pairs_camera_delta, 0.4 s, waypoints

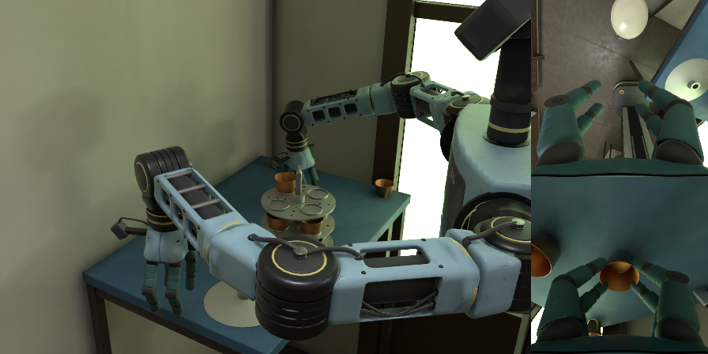R 98 36 1692, 11 85 51, -50 -39 77, 31, tips 19 -24 130, 19 24 131, -19 25 130, -19 -24 130. L -151 189 1014, 0 90 44, 19 -44 88, 49, tips 19 33 131, 19 -32 131, -19 -32 131, -19 32 131. Base. Camera 825, 0 -89 -45

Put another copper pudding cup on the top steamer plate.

R: position x=-23 y=-58 z=-70 grip=-15 thumb thumb_x=+0 thumb_y=+6 thumb_z=-1 index index_x=+0 index_y=-10 index_z=-2 middle middle_x=+0 middle_y=-11 middle_z=-3 ring ring_x=+0 ring_y=+11 ring_z=-2 | L: position x=+0 y=+0 z=+0 rotation rx=+0.1 ry=+0.0 rz=+0.0 thumb thumb_x=+0 thumb_y=-1 thumb_z=+0 index index_x=+0 index_y=+0 index_z=+0 middle middle_x=+0 middle_y=+0 middle_z=+0 ring ring_x=+0 ring_y=+0 ring_z=+0 | base forward=+0 left=+0 turn_left=+0.0
